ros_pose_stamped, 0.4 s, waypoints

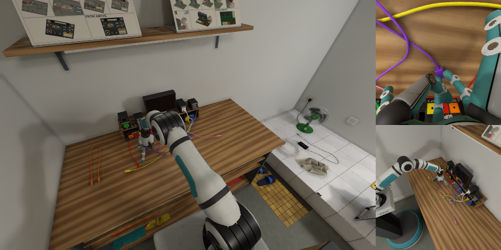R 740 154 25, 10 10 -99, 68 72 14, 31, tips 0 28 100, 111 -36 130, 12 14 146, -13 19 147, -112 -36 129. Base. Camera 19 154 866, 67 -30 -68, -41 -91 0
pose: {position: {x: 0.7396, y: 0.1544, z: 0.0245}, orientation: {x: 0.369, y: 0.927, z: 0.065, w: 0.026}}
gripper: {position: 0.0310}
thumb: {thumb_x: 0.0000, thumb_y: 0.0282, thumb_z: 0.1002}
index: {index_x: 0.1110, index_y: -0.0360, index_z: 0.1297}
middle: {middle_x: 0.0119, middle_y: 0.0144, middle_z: 0.1462}
ring: {ring_x: -0.0135, ring_y: 0.0194, ring_z: 0.1469}
little: {little_x: -0.1116, little_y: -0.0360, little_z: 0.1294}
base: {forward: 0.0000, left: 0.0000, turn_left: 0.000}

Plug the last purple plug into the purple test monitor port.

pose: {position: {x: 0.7388, y: 0.1544, z: 0.0225}, orientation: {x: 0.369, y: 0.927, z: 0.064, w: 0.024}}
gripper: {position: 0.0397}
thumb: {thumb_x: 0.0000, thumb_y: 0.0280, thumb_z: 0.0997}
index: {index_x: 0.1116, index_y: -0.0362, index_z: 0.1291}
middle: {middle_x: 0.0154, middle_y: 0.0198, middle_z: 0.1467}
ring: {ring_x: -0.0217, ring_y: 0.0291, ring_z: 0.1455}
little: {little_x: -0.1119, little_y: -0.0360, little_z: 0.1291}
